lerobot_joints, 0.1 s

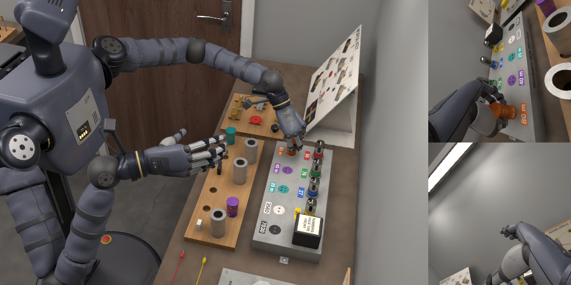R joints 38 30 -10 136 -137 61 -90, 498 -90 386, 33 93 -14, 92 -28 29, 96, tips 15 -12 123, 21 106 124, 4 106 125, -13 107 122, -28 104 102. L joints 62 56 -63 80 82 -52 -39, 645 338 39, 22 19 -96, -62 79 1, 22, tips 12 -25 124, 25 -61 125, 2 -62 126, -10 -43 56, -22 -42 51. Torso joints 708. Base. Camera 790 -815 1072, -25 70 -67, 94 34 0
{"right_j1.pos": 37.9, "right_j2.pos": 30.1, "right_j3.pos": -10.4, "right_j4.pos": 136.0, "right_j5.pos": -137.5, "right_j6.pos": 61.2, "right_j7.pos": -90.4, "right_grip.pos": 100, "right_thumb_x.pos": 15.0, "right_thumb_y.pos": -12.0, "right_thumb_z.pos": 123.1, "right_index_x.pos": 21.1, "right_index_y.pos": 105.6, "right_index_z.pos": 124.2, "right_middle_x.pos": 4.0, "right_middle_y.pos": 106.3, "right_middle_z.pos": 125.3, "right_ring_x.pos": -12.5, "right_ring_y.pos": 106.7, "right_ring_z.pos": 121.6, "right_little_x.pos": -28.1, "right_little_y.pos": 104.4, "right_little_z.pos": 102.2, "left_j1.pos": 62.5, "left_j2.pos": 55.5, "left_j3.pos": -63.4, "left_j4.pos": 80.4, "left_j5.pos": 82.1, "left_j6.pos": -51.8, "left_j7.pos": -39.0, "left_grip.pos": 22, "left_thumb_x.pos": 11.8, "left_thumb_y.pos": -25.1, "left_thumb_z.pos": 124.1, "left_index_x.pos": 25.0, "left_index_y.pos": -61.0, "left_index_z.pos": 124.8, "left_middle_x.pos": 2.2, "left_middle_y.pos": -62.3, "left_middle_z.pos": 126.2, "left_ring_x.pos": -9.9, "left_ring_y.pos": -42.9, "left_ring_z.pos": 55.9, "left_little_x.pos": -21.9, "left_little_y.pos": -42.0, "left_little_z.pos": 50.8, "t1.pos": 708.3, "forward.pos": 0.0, "left.pos": 0.0, "turn_left.pos": 0.0}

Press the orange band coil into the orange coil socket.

{"right_j1.pos": 37.7, "right_j2.pos": 30.1, "right_j3.pos": -10.4, "right_j4.pos": 136.2, "right_j5.pos": -137.5, "right_j6.pos": 61.1, "right_j7.pos": -90.4, "right_grip.pos": 100, "right_thumb_x.pos": 14.9, "right_thumb_y.pos": -12.0, "right_thumb_z.pos": 123.1, "right_index_x.pos": 21.1, "right_index_y.pos": 105.6, "right_index_z.pos": 124.3, "right_middle_x.pos": 3.9, "right_middle_y.pos": 106.3, "right_middle_z.pos": 125.3, "right_ring_x.pos": -12.6, "right_ring_y.pos": 106.7, "right_ring_z.pos": 121.6, "right_little_x.pos": -28.2, "right_little_y.pos": 104.3, "right_little_z.pos": 102.2, "left_j1.pos": 62.7, "left_j2.pos": 55.6, "left_j3.pos": -63.4, "left_j4.pos": 80.5, "left_j5.pos": 81.4, "left_j6.pos": -51.7, "left_j7.pos": -38.6, "left_grip.pos": 17, "left_thumb_x.pos": 12.8, "left_thumb_y.pos": -24.1, "left_thumb_z.pos": 124.1, "left_index_x.pos": 25.0, "left_index_y.pos": -62.0, "left_index_z.pos": 124.8, "left_middle_x.pos": 7.2, "left_middle_y.pos": -64.3, "left_middle_z.pos": 126.2, "left_ring_x.pos": -10.3, "left_ring_y.pos": -42.5, "left_ring_z.pos": 56.2, "left_little_x.pos": -21.5, "left_little_y.pos": -42.0, "left_little_z.pos": 51.2, "t1.pos": 708.6, "forward.pos": 0.1, "left.pos": 0.0, "turn_left.pos": 0.0}
